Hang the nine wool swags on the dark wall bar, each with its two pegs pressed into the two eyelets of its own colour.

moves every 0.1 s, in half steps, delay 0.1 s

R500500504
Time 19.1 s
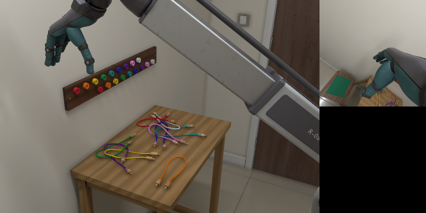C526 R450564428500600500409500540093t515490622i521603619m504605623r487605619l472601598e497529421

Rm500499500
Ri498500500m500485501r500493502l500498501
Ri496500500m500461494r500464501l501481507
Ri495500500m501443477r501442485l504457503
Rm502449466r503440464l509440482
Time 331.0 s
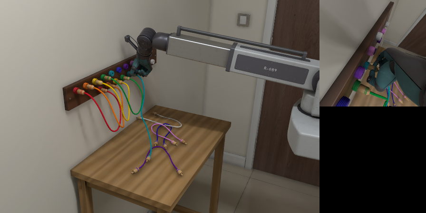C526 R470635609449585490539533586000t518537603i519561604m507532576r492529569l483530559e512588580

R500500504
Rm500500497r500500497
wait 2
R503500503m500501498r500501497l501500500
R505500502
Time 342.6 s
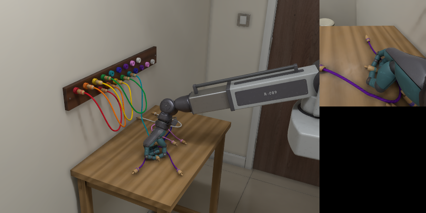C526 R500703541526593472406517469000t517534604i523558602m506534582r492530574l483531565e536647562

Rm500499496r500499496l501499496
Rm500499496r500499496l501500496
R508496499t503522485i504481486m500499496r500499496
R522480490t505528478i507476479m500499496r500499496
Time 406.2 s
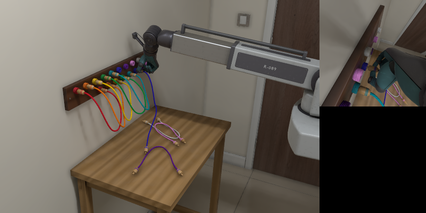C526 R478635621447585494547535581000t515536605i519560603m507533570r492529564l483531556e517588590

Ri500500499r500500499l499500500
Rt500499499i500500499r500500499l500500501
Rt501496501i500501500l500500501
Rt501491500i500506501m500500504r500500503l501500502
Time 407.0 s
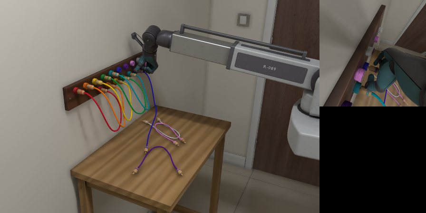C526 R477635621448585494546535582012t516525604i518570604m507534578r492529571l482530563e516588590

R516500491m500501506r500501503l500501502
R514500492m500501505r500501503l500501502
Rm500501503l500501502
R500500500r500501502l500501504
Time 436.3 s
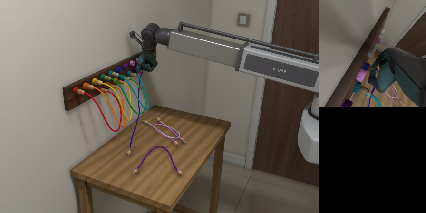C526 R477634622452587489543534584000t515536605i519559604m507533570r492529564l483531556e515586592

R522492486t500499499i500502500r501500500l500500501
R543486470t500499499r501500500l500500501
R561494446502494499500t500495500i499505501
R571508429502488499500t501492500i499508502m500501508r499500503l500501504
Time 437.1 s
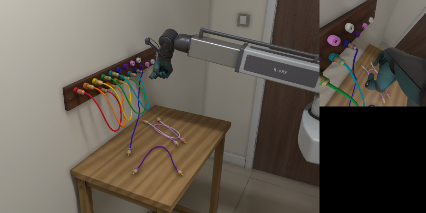C526 R496638602454588486533531589010t516526605i518569605m507534578r492529572l482531561e536590573

R539564426509452496500m500501503r500501503l500501502
R533564433510448498500m500501502r500501503l500501502
R529562437510446498500m500501502l500501502
R525560443511444500500l500500503
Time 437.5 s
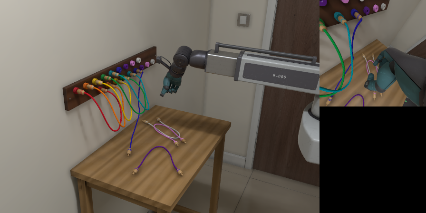C526 R505651585462590478502524597012t517526604i517569606m506536584r492531577l482532567e550602561

R521558449512442501500
R517556451511440504500m500500501
R513554455511440504500
R512554458510440507500
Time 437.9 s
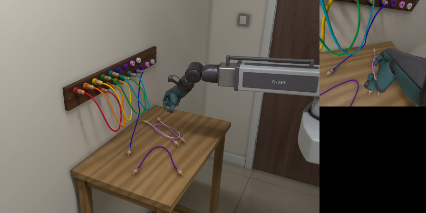C526 R510664573472592472462516591012t517526604i517569606m506537586r492531578l482532570e562614555

R509556461510442507500
R507556462508442507500
R502558464507440510500
R499560468507440510500
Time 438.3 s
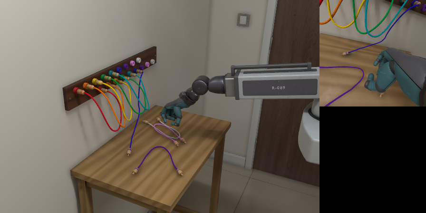C526 R512675564480593469427507568012t517526604i517569606m506536586r492531578l482532570e568624555

R493562470505444511500
R487562475502450510500
R477558488501460508500
R471548500501472506500
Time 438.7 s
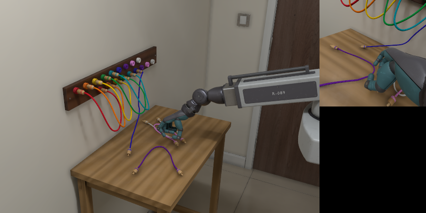C526 R511688557486593467406498533012t517526604i517569606m506536586r492531578l482532570e568637559

R478528505499484503500
R491510504
hold
hold
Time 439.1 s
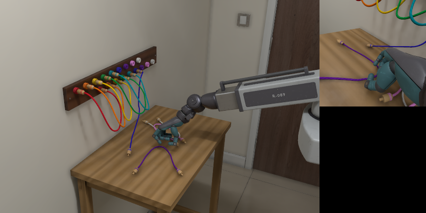C526 R507695557488593466402495520012t517526604i517569606m506536586r492531578l482532570e563643563

R513500481502498499500
R524500456506496499500
R516500427513492499500
R492500414514490498500
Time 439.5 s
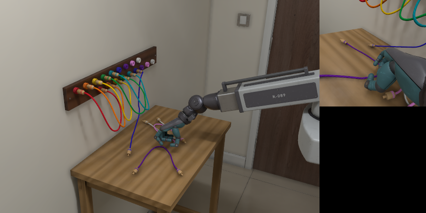C526 R510695552489594468402495518012t517526604i517569606m506536586r492531578l482532570e566643559

R445500430516488497500
R403500464516488497500
R382502505510492498500
R382504535504496500500
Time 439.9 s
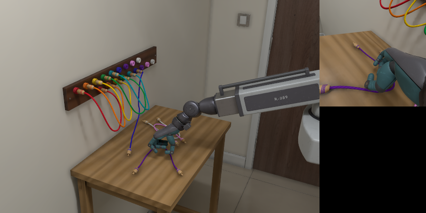C526 R500695539493597478401495510012t517526604i517569606m506536586r492531578l482532570e556641546

R392502553
R404504554
R416502548
R432504539
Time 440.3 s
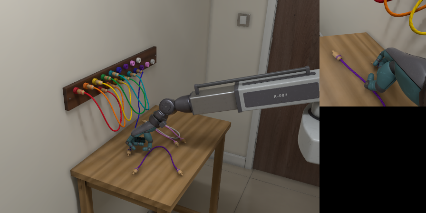C526 R478696547494598480400495508012t517526604i517569606m506536586r492531578l482532570e533643553

R460514524
R486524508
R499526503
R501520502t500502500i500498499
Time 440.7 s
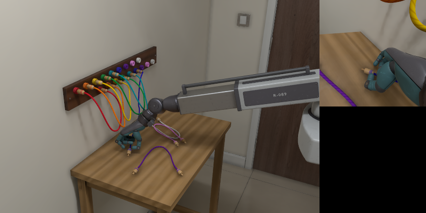C526 R468698552494598480400495508012t517526604i517569606m506536586r492531578l482532570e523646558

R501514502t500505500i500495499
R501508502
R501504502i500495500
R501502502t500502500i500496499
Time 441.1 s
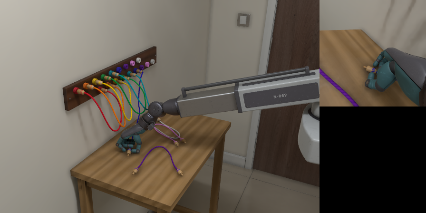C526 R468702552493598480400495508006t517530604i518565605m506536586r492531578l482532570e524648558

Ri501495499
Rt501502500i501495499
Rt500503500
Rt500502499i500498499
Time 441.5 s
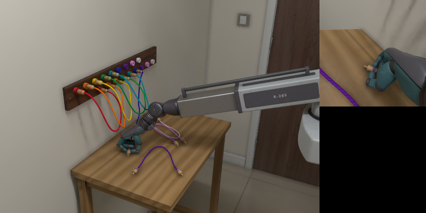C526 R469702552493598480400495508002t517532604i519560604m506536586r492531578l482532570e524649558

Rt500508496i501493496m500499497r500499497l501500498
Rt501513493i502488492m500498496r500499496l501499496
Rt502515493i503486491m500498496r500499496l502499496
Rm500498496r500499496l502499496
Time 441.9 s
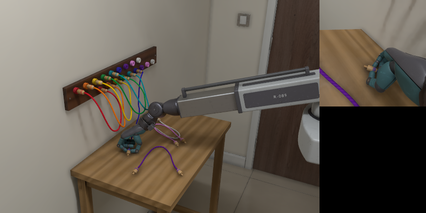C526 R469702552493598480400495508000t517534604i519559604m506535584r492531576l482532568e524649558

Rt502514492m500498496r500499496l502500496
Rm500499496r500499496l501499496
R505500502t502517489i503484489m500499496r500499496l501499496
R528496505t504525481i506477481m500499496r500499496l500500497
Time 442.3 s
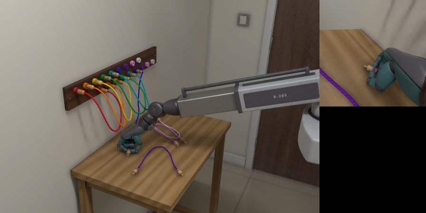C526 R469702552493598480400495508000t518534604i519558603m506533579r492529571l484530562e524649558

R556492508t504528478i506475478m500499496r500499496
R586486512t504529477i506475477m500499496r500499496l500501499
R607482514m500499496r500500496l500501498
R617482516
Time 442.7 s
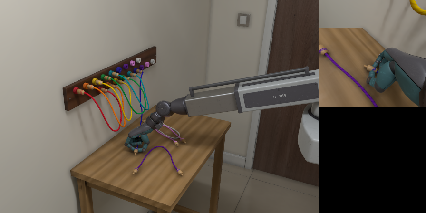C526 R479701553493598480400495508000t517535605i519558603m507532574r492528568l484530559e534647558

R617478516499500498500t505529476m500500497r500500497
R601456510498506496500
R577430501498514496500t506529475i507474476m500501498r500500497
R547412503495530494500
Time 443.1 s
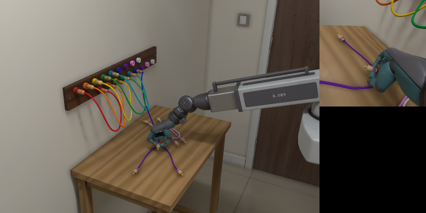C526 R502695556493598480401495510000t516536605i519558603m507532571r492528565l483531557e557641559

R524406509491546491500
R505406515491554491500
R494412520491556491500
R484418523490558491500
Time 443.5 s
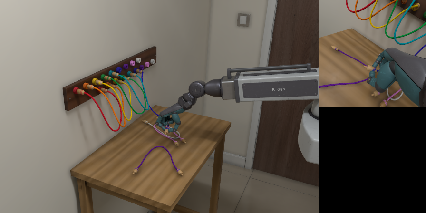C526 R510676557492597477407501538000t516536605i519558603m507532570r492528564l483531557e565624554

R479422527489560494500
R474428529487560495500
R469432529488560497500
R466436531488558497500
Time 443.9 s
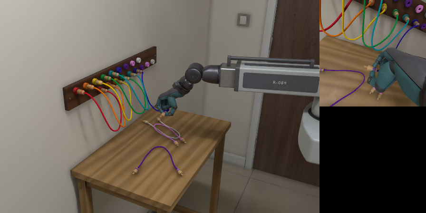C526 R505658562485595473435511575000t516536605i519558603m507532570r492528564l483531557e557607550

R464440532488558499500
R459442531487558499500
R456444533487560501500
R453446536488560503500
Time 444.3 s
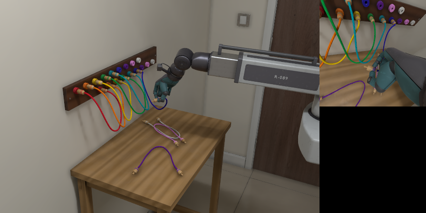C526 R498646567476593473467519593000t516536605i519558603m507532570r492528564l483531557e548598551

R451448537489558505500
R446450537488556508500
R443452539490556507500
R439456540490552507500
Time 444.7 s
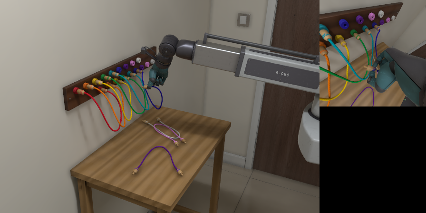C526 R488635575462590478507527596000t516536605i519558603m507532570r492528564l483531557e533588553

R437460541493546508500
R443470539494538507500
R448476532496528506500
R459486525499514503500
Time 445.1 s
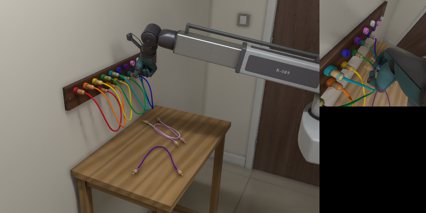C526 R475626583452587487537533587000t516536605i519558603m507532570r492528564l483531557e516580558

R470492520
R483498512
hold
hold
